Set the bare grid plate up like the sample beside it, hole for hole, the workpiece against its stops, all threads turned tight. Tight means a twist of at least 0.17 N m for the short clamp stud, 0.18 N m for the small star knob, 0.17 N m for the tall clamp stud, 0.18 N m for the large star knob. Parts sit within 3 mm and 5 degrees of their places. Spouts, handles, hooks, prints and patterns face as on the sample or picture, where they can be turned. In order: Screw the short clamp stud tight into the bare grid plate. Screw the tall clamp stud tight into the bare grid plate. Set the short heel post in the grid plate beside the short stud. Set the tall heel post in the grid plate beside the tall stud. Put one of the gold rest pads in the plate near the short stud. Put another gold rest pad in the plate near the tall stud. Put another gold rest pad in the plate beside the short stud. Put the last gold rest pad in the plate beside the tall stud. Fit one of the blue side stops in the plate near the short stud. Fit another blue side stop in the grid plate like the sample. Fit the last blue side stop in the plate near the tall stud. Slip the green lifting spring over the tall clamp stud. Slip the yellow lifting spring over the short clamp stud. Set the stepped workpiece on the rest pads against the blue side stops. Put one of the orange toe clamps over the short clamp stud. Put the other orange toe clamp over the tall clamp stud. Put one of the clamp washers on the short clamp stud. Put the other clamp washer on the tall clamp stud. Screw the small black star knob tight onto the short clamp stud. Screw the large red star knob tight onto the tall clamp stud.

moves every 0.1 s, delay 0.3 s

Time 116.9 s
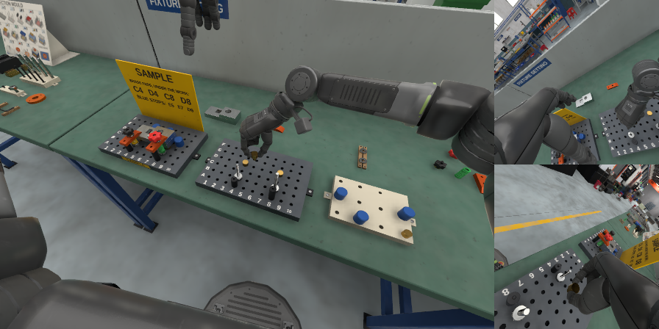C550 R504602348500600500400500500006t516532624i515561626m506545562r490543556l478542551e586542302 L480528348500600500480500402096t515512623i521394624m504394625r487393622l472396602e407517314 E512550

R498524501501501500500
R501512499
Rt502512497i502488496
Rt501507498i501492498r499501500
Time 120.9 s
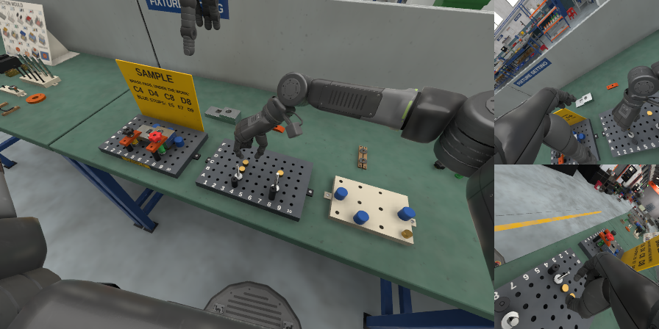C550 R502604349500600501400500498017t516525624i515570626m506544570r490540563l478539556e583545304 L480528348500600500480500402096t515512623i521394624m504394625r487393622l472396602e407517314 E512550

R552481474499496500500m500500502r500500502l500500501e542493470
R553485474500496500500m500500502e540496468
R554490473500496500500e539502466
R554493473499496500500e536502464
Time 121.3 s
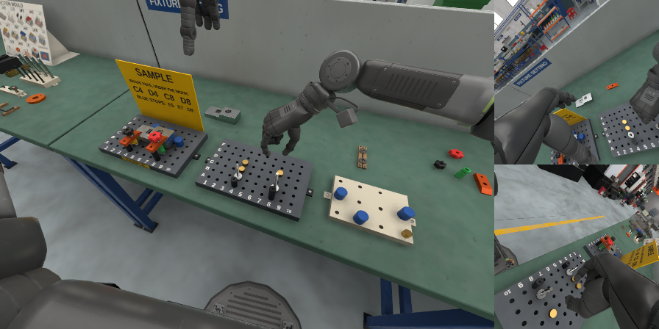C550 R518593342500600500400500494017t515525624i515570626m506543572r490540565l478539559e599539295 L480528348500600500480500402096t515512623i521394624m504394625r487393622l472396602e407517314 E512550

R555496473499496500500
R555500473499496500500
R555502474500496499500
R555506473499496499500e525508460
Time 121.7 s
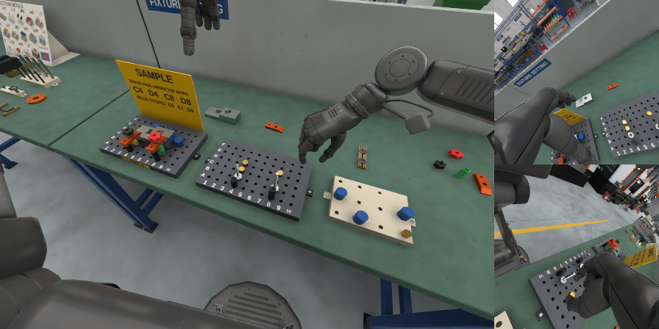C550 R541588330499600501401500488017t515525624i515570626m507543574r490541566l478539560e615538281 L480528348500600500480500402096t515512623i521394624m504394625r487393622l472396602e407517314 E512550

R554508473499495499500e521506461
R553511474499496500500e518507462
R551516474500496500500e516512462
R550518475500496500500e513511464
